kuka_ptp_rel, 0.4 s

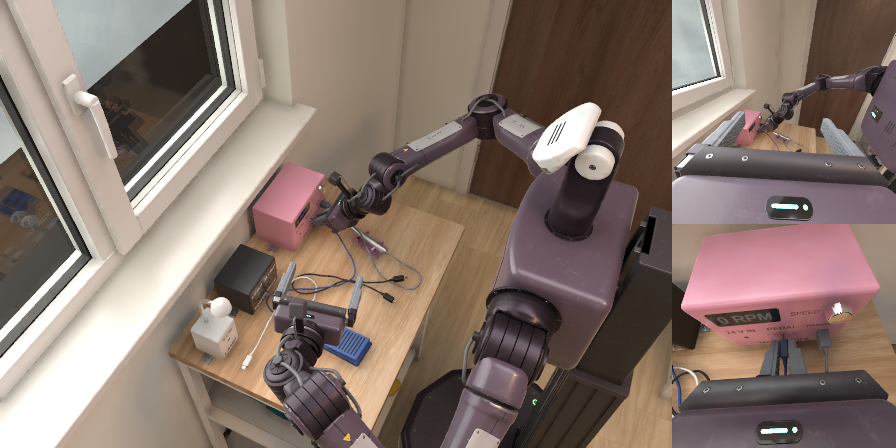R joints 68 44 -86 101 -42 -51 -58, 612 -141 56, 71 0 -71, -1 -100 -1, 12. L joints 3 61 35 118 -69 51 -117, 405 232 400, 20 -97 -11, -98 -20 -3, 110. Torso joints 651. Base. Camera 107 792 1309, 28 -57 -77, -90 -43 -1

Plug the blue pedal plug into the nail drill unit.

R: PTP_REL {A1 0.28, A2 -1.08, A3 0.06, A4 -2.29, A5 0.46, A6 1.04, A7 -0.96}
R: GRIP(0.0)
L: PTP_REL {A1 0.13, A2 0.19, A3 -0.41, A4 -0.21, A5 0.21, A6 -0.01, A7 -0.05}
